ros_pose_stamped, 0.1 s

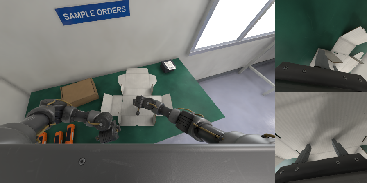R 531 -21 19, 42 -1 -91, 1 100 0, 69. L 312 153 73, 41 0 -91, 89 22 40, 0. Base. Head 0 57. Camera 120 0 841, 54 0 -84, 0 -100 0
right_pose: {position: {x: 0.5312, y: -0.0205, z: 0.0194}, orientation: {x: 0.003, y: 0.976, z: -0.003, w: 0.217}}
right_gripper: {position: 0.0695}
left_pose: {position: {x: 0.3116, y: 0.1532, z: 0.0725}, orientation: {x: 0.610, y: 0.763, z: 0.133, w: 0.165}}
left_gripper: {position: 0.0000}
base: {forward: 0.0000, left: 0.0000, turn_left: 0.000}
head: {pan: 0.000, tilt: 1.001}

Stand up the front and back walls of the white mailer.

right_pose: {position: {x: 0.5313, y: -0.0205, z: 0.0133}, orientation: {x: 0.002, y: 0.976, z: -0.002, w: 0.217}}
right_gripper: {position: 0.0705}
left_pose: {position: {x: 0.3152, y: 0.1432, z: 0.0691}, orientation: {x: 0.674, y: 0.700, z: 0.165, w: 0.171}}
left_gripper: {position: 0.0005}
base: {forward: 0.0001, left: 0.0000, turn_left: 0.000}
head: {pan: 0.001, tilt: 1.001}
